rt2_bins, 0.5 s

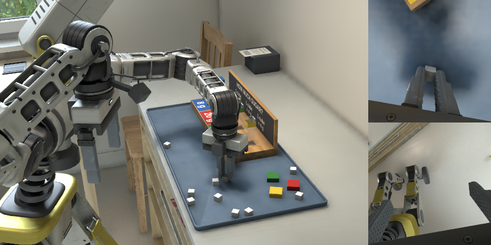R 260 -292 1177, 0 0 -100, 0 -100 0, 110. L 427 139 878, 0 0 -100, 92 -39 0, 15. Base. Camera 548 -1032 1624, -17 88 -45, 99 16 -6

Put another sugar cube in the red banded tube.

0 128 128 128 128 128 128 0 125 180 166 127 129 116 229 128 128 128
